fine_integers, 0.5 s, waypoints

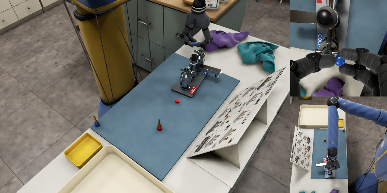R 574 98 166, 1 0 -100, -95 -30 -1, 5, tips 0 -16 159, 15 11 160, -15 11 160. Camera 1189 -670 885, -54 39 -74, 64 76 -7
57403,9825,16579,-25301,18545,-87,500,0,-1646,15885,1517,1087,15980,-1517,1121,15956

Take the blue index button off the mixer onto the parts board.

50542,6565,11370,-25344,18551,-66,0,0,-1247,15678,1517,815,15848,-1517,845,15796
